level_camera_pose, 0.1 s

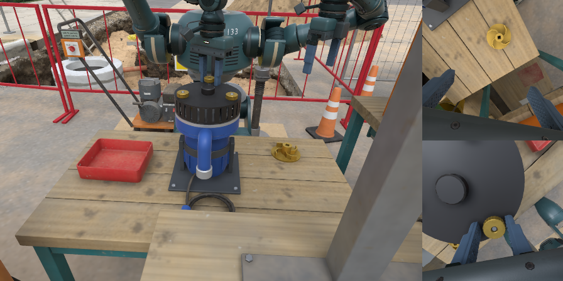R 5 263 749, -1 100 -1, -83 0 56, 38. L 302 209 732, -1 100 0, 75 1 66, 110. Base. Camera 1260, 1 53 85, 100 -3 0
R501566437499600499417500556038 L575552433499600500575501566110 B500500500

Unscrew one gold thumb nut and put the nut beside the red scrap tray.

R501565437500600500457500590038 L576552433
